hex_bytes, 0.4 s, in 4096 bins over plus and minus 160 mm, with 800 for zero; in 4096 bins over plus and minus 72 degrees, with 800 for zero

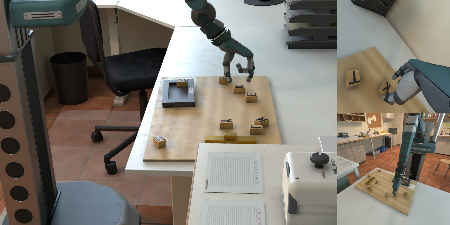R 192 674 1642, -3 100 -9, 100 3 0, 28, tips 15 17 125, 15 76 125, 7 43 74. Base. Camera 732, -2 43 90, 100 4 0

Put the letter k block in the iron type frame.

7FE7F68FE7FE7F57F2B5B800800800800800800800800800800800800
